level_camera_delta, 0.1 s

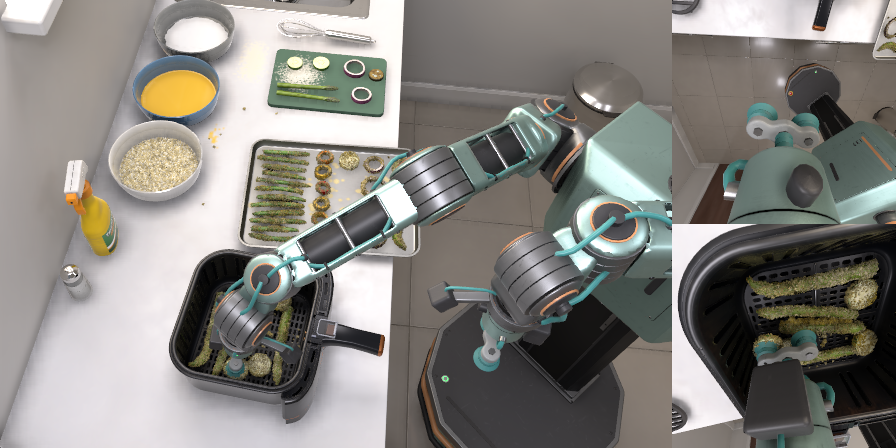R -118 1076 416, -13 99 9, 9 -7 99, 0. L 230 769 320, -1 100 2, 29 -2 96, 40. Camera 1138, 4 84 54, 100 -5 0

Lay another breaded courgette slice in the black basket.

R501511501501500503500 L501500501
